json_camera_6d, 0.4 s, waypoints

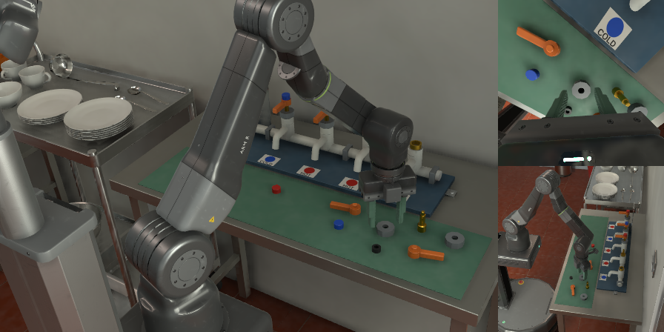R 299 115 1336, 9 83 55, 99 -15 6, 52. Base. Camera 894, -9 -83 -55
{"arm": {"position": [0.299, 0.115, 1.336], "rotation": [-0.128, -0.538, 0.833, 0.988, -0.146, 0.058], "gripper": 0.052}, "base": [0.000, 0.000, 0.000]}

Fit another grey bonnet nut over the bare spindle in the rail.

{"arm": {"position": [0.300, 0.131, 1.347], "rotation": [-0.128, -0.538, 0.833, 0.988, -0.146, 0.057], "gripper": 0.052}, "base": [0.000, 0.000, 0.000]}
